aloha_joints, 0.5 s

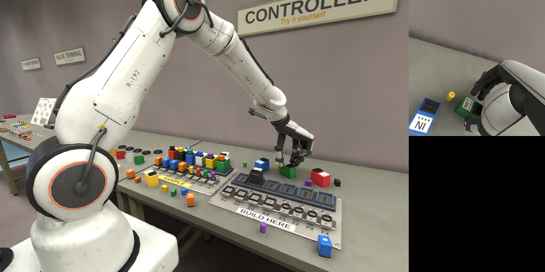R joints 19 33 94 -34 22 34, 728 -240 812, 0 1 -100, 83 -56 0, 49, tips 21 31 177, 34 101 178, 9 101 178, -14 57 94, -30 55 84. Torso joints 421. Base. Camera -85 -353 1150, 82 51 -28, 52 -85 -4
[0.327, 0.567, 1.648, -0.591, 0.390, 0.591, 0.36, 0.021, 0.031, 0.177, 0.034, 0.101, 0.178, 0.009, 0.101, 0.178, -0.014, 0.057, 0.094, -0.030, 0.055, 0.084, 0.421, 0.000, 0.000, 0.000]

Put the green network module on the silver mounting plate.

[0.326, 0.601, 1.661, -0.654, 0.340, 0.686, 0.24, 0.021, 0.039, 0.177, 0.034, 0.092, 0.178, 0.009, 0.091, 0.178, -0.014, 0.057, 0.093, -0.030, 0.055, 0.084, 0.421, 0.000, 0.000, 0.000]
